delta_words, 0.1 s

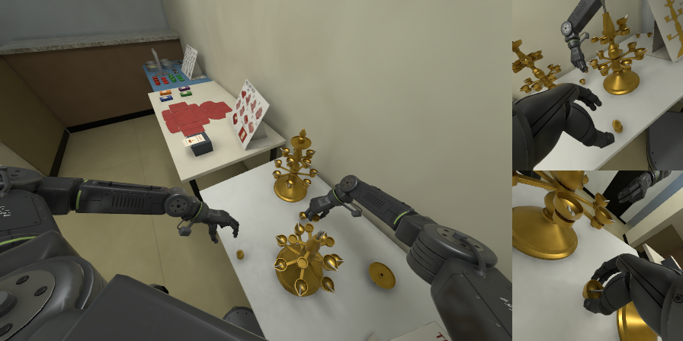R 244 643 353, 1 100 0, -100 1 -7, 30, tips 12 16 104, 20 58 105, 5 59 105, -8 34 50, -18 34 45. L -102 560 237, 13 94 -32, -93 0 -37, 50, tips 13 -8 105, 20 -70 105, 5 -71 105, -8 -34 55, -18 -33 50. Base. Camera 1443, 0 72 70, 100 0 0

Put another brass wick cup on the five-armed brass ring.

R left 44 up 52 away 12 tipaway 1 ccw 4 tipright 1 close 15t501513497i499494499m500494498r500501498l500500500 L right 0 open 1t500500500i500500500m500500500r500500500l500500500 B500500500
